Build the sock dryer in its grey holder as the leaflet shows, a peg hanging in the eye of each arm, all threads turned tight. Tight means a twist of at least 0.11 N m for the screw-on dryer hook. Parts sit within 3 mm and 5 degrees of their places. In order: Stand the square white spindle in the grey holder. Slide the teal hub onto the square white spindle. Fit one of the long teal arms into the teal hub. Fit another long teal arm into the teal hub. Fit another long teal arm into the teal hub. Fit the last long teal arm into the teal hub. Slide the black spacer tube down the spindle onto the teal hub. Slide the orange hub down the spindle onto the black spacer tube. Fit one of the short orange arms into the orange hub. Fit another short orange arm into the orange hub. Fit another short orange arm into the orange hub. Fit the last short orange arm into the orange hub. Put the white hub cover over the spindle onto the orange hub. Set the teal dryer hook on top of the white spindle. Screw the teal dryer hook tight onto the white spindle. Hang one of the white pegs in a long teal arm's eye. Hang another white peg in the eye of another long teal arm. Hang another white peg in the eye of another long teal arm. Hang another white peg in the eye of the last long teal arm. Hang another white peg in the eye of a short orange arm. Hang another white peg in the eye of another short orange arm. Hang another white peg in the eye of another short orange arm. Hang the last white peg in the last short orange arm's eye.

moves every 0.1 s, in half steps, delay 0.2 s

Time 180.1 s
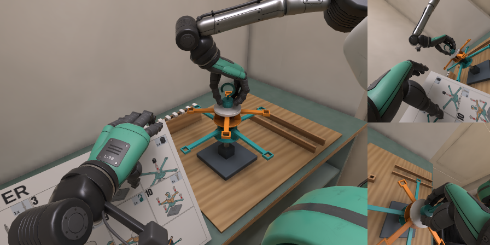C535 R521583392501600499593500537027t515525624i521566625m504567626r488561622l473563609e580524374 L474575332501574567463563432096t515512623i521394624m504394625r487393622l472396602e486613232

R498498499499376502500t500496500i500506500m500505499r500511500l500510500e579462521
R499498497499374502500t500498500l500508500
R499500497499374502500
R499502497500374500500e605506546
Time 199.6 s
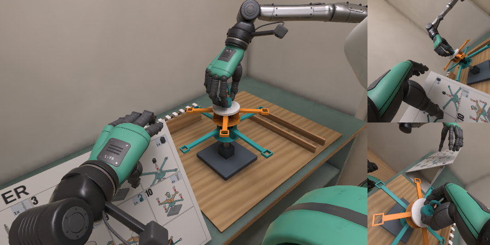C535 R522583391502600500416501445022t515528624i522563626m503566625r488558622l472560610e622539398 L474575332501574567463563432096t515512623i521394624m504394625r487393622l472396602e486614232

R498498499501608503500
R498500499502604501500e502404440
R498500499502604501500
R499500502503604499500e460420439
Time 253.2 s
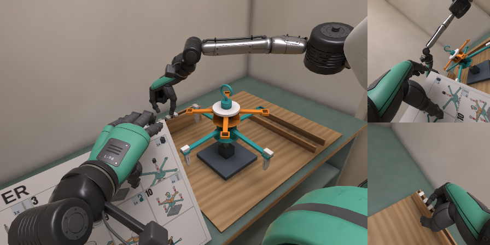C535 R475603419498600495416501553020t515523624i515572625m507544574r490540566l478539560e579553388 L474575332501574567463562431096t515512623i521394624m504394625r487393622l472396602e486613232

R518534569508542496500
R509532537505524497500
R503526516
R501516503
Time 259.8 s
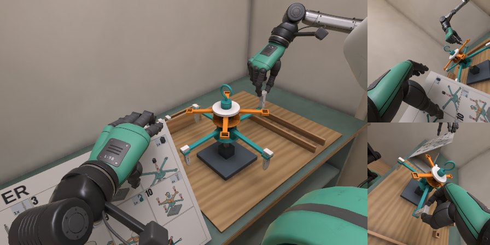C535 R552592412498600500417498444009t516530624i516563625m507545563r490543556l478542551e646560398 L474575332501574567463562431096t515512623i521394624m504394625r487393622l472396602e486613232

R499542502500498500500
R500530500
R500516500
R500508500
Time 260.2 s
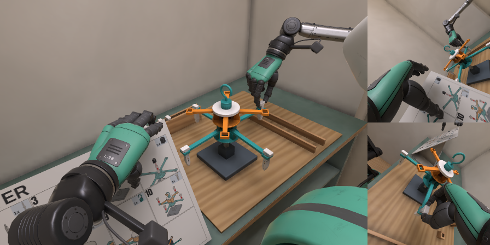C535 R552601413498600500418498442009t516530624i516563625m507545563r490543556l478542551e646563398 L474575332501574567463562431096t515512623i521394624m504394625r487393622l472396602e486614232

hold
R500502500
hold
hold
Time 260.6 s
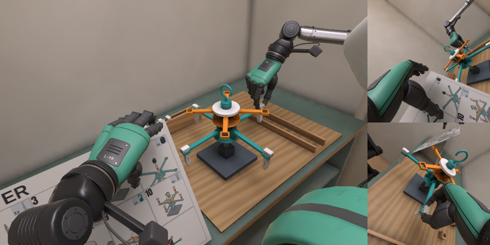C535 R552602413498600500418498442009t516530624i516563625m507545563r490543556l478542551e646563398 L474575332501574567463562431096t515512623i521394624m504394625r487393622l472396602e486613232

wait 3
Rt500505499i500495499
Rt500499500i500501500
hold
Rt500498500i500502500
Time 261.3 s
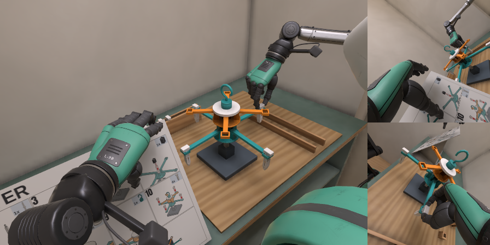C535 R552602413498600500418498442009t515530624i515564626m507545563r490543556l478542551e646563398 L474575332501574567463562431096t515512623i521394624m504394625r487393622l472396602e486614232

Rt500498500i500502500
Rt500497500i500503500
Rt500495500i500505500m500499505r500500503l500499501
Rm500498507r500500504l501498505
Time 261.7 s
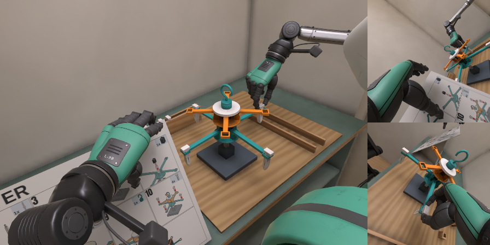C535 R552602413498600500418498442013t515528624i515566626m507545563r490543556l478542551e646563398 L474575332501574567463562431096t515512623i521394624m504394625r487393622l472396602e486614232

Rm499499508r500499504l500499504
Rm499500506r500498506l501499506
Rm499500504r500497504
Rr500498503l501499504
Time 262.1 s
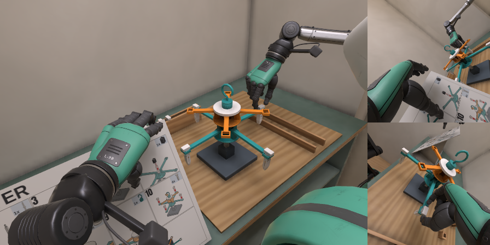C535 R552602413498600500418498442019t515523624i515571626m506543570r490542560l478540555e646563398 L474575332501574567463562431096t515512623i521394624m504394625r487393622l472396602e486614232

R500488500m500500502r500499503l500500502
R500472500
R500462500l500500501
R500464500
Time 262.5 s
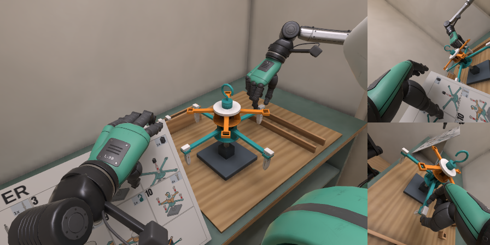C535 R552601413498600500418498442019t515523624i515571626m506543573r490540565l479539559e646563398 L474575332501574567463562431096t515512623i521394624m504394625r487393622l472396602e486614232

R500474500
hold
hold
hold
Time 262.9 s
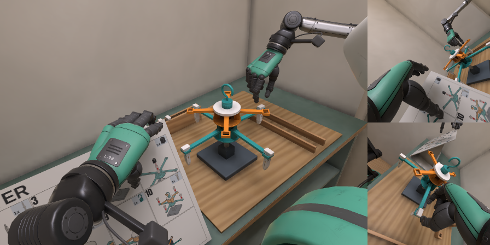C535 R552595413498600500418498442019t515523624i515571626m506543574r490540566l478539560e646561398 L474575332501574567463562431096t515512623i521394624m504394625r487393622l472396602e486614232

R501498498 L500498500
L500496500
Re501508503 Le487506502
R502498501e498520506 Le479514506
R502502501e498528508 L500502500e474518509
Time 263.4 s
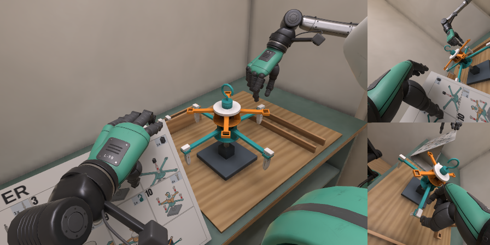C535 R552594413498600500418498442019t515523624i515571626m506543574r490540566l478539560e646561398 L474574332501574567463563431096t515512623i521394624m504394625r487393622l472396602e485613232

R499498502e498524508 Le477514507
Re496514505 L502500501
hold
R501496498
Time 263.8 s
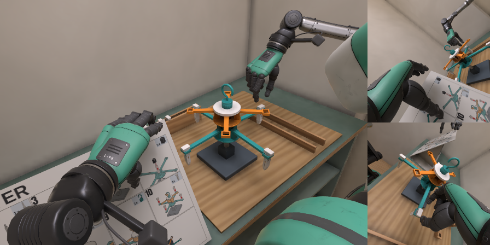C535 R552595413498600500418498442019t515523624i515571626m506543574r490540566l478539560e645566400 L474575333501574567463562431096t515512623i521394624m504394625r487393622l472396602e481617234

L501500498
hold
hold
hold
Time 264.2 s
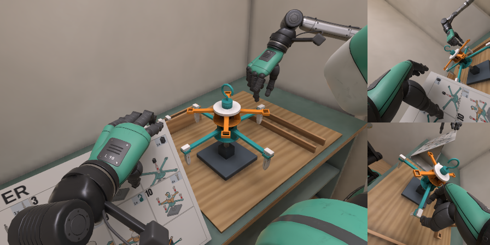C535 R552595413498600500418498442019t515523624i515571626m506543574r490540566l478539560e645566400 L474575332501574567463562431096t515512623i521394624m504394625r487393622l472396602e481617234

Re503492499
Re503478497
Re504468495
Re506462494
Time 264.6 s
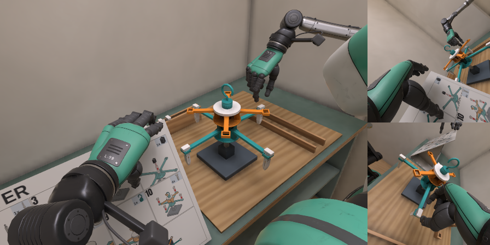C535 R552595413498600500418498442019t515523624i515571626m506543574r490540566l478539560e645564399 L474575332501574567463562431096t515512623i521394624m504394625r487393622l472396602e481617234

Re502464492 Le502500501
Re503466490
Re499462491
R501500503
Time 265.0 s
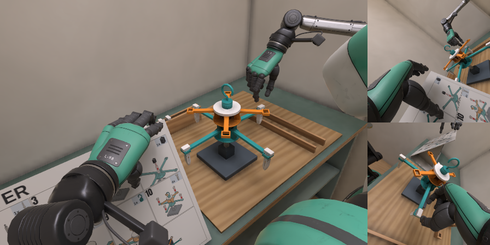C535 R552595413498600500418498442019t515523624i515571626m506543574r490540566l478539560e646557398 L474575332501574567463563431096t515512623i521394624m504394625r487393622l472396602e481617234

Re497484497
hold
hold
hold
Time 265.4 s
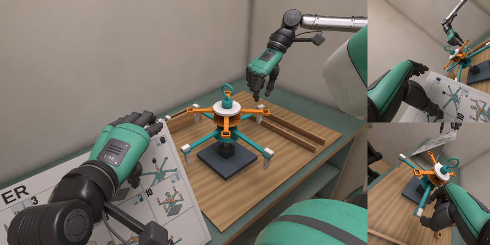C535 R552595413498600500418498442019t515523624i515571626m506543574r490540566l478539560e646553397 L474575332501574567463562431096t515512623i521394624m504394625r487393622l472396602e481617234

R492468499500504500500t500499500
R480442504500512500500
R450440512496530499500
R424462520492550498500e453464504
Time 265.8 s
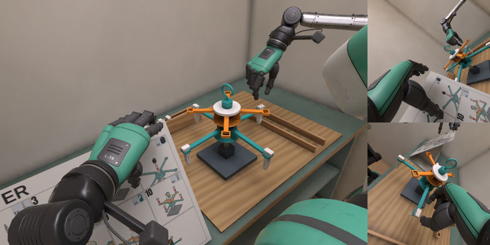C535 R550589413498600500417498445020t515522624i515571626m506543574r490540566l478539560e645552397 L474575332501574567463562431096t515512623i521394624m504394625r487393622l472396602e481617234

R399478527492564498500e436456503
R390486530492568498500e426458502
R383496530492568499500e416460499
R383504530492568499500e410462492
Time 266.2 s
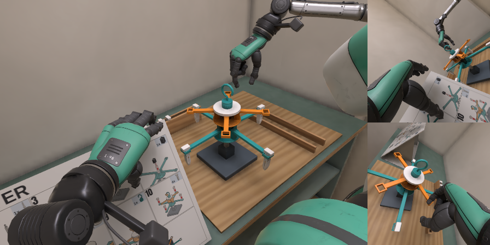C535 R532583418499600494402498481020t515522624i515571626m506543574r490540566l478539560e633544398 L474575332501574567463562431096t515512623i521394624m504394625r487393622l472396602e481617234

R383514530493566502500e403466488
R383524530493564502500e398478484
R388534530494562505500e395486481
R390546528494560505500e393504481
